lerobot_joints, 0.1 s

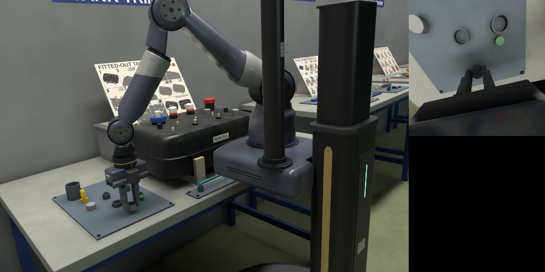R joints -63 57 89 0 34 62, 267 403 28, 0 0 -100, 0 -100 0, 24. Torso joints 495. Base. Camera -521 791 447, 73 -64 -26, -67 -74 -7
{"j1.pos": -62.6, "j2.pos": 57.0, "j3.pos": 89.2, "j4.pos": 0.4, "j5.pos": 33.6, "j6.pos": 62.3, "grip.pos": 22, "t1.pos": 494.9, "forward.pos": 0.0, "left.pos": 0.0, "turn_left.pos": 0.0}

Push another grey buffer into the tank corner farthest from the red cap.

{"j1.pos": -62.4, "j2.pos": 51.5, "j3.pos": 90.4, "j4.pos": 0.3, "j5.pos": 38.0, "j6.pos": 62.1, "grip.pos": 0, "t1.pos": 495.0, "forward.pos": 0.0, "left.pos": 0.1, "turn_left.pos": 0.0}
